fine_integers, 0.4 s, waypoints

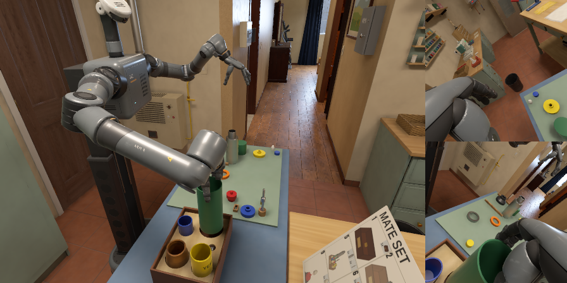R 501 -466 225, -1 2 -100, -1 100 2, 70, tips 16 3 124, 27 89 125, 6 90 124, -13 42 57. L 567 215 376, 0 0 -100, -100 0 0, 96, tips 17 13 122, 29 -106 123, 6 -107 125, -18 -107 121. Base. Camera 589 -1009 663, -12 88 -46, 99 11 -4
50054,-46643,22508,80,-31300,-284,6967,1617,342,12381,2744,8937,12503,560,8981,12442,-1347,4207,5706,56699,21494,37626,22212,-22208,-4,9600,1695,1267,12195,2906,-10599,12348,560,-10691,12459,-1799,-10702,12099,0,0,0

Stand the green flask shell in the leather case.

50061,-46533,21388,58,-31290,-216,5490,1864,3610,12006,2653,7229,12408,560,7258,12155,-1324,4128,5751,56680,21486,37633,22212,-22209,-1,9600,1695,1267,12195,2906,-10599,12348,560,-10691,12459,-1799,-10702,12099,2,-1,-2
